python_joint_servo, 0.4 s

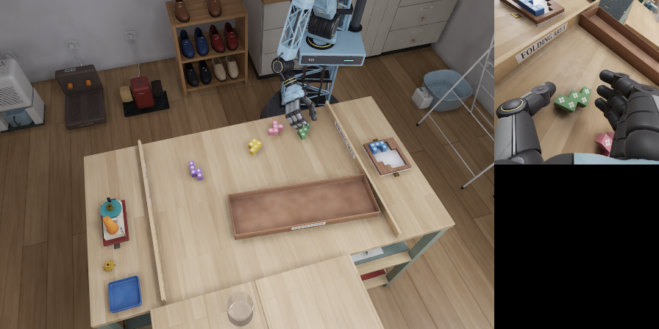R joints 27 22 -6 136 -79 -50 96, 625 -115 915, 70 42 -57, 65 -70 28, 76, tips 0 -51 176, 30 49 178, 0 49 178, -30 49 178. Torso joints 395. Base. Camera 1806 -381 2241, -57 -1 -82, -2 100 0
arm.servo_j([0.469, 0.390, -0.103, 2.379, -1.386, -0.876, 1.683])
arm.gripper.move(0.076)
arm.move_thumb(0.000, -0.051, 0.176)
arm.move_index(0.030, 0.049, 0.178)
arm.move_middle(0.000, 0.049, 0.178)
arm.move_ring(-0.030, 0.049, 0.178)
torso.move(0.395)
base.move(0.000, 0.000, 0.000)

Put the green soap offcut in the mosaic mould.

arm.servo_j([0.467, 0.425, -0.100, 2.377, -1.344, -0.879, 1.640])
arm.gripper.move(0.077)
arm.move_ring(-0.030, 0.050, 0.178)
